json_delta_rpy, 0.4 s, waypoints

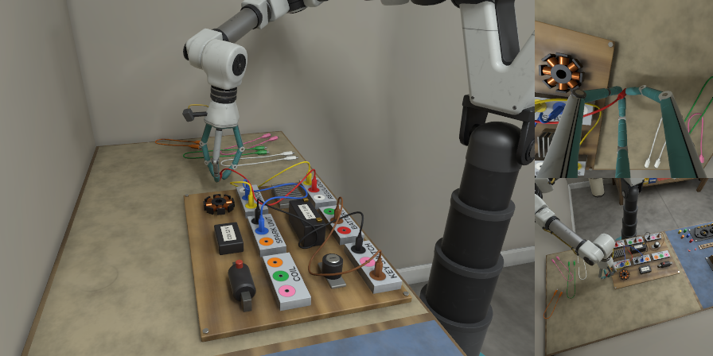R 404 -460 28, 6 -13 -99, -59 -81 7, 10, tips 0 -11 200, 7 7 199, -14 4 199. Base. Camera 785 384 474, -48 -76 -44, -85 53 0

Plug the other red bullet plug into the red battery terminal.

{"arm": {"position": {"x": -1.0, "y": 3.0, "z": 7.0}, "grip": 0.00, "thumb": {"thumb_x": 0.0, "thumb_y": 8.5, "thumb_z": -3.1}, "index": {"index_x": -8.0, "index_y": -7.5, "index_z": -3.5}, "middle": {"middle_x": 11.0, "middle_y": -2.0, "middle_z": -3.5}}, "base": {"forward": 0.0, "left": 0.1, "turn_left": 0.0}}
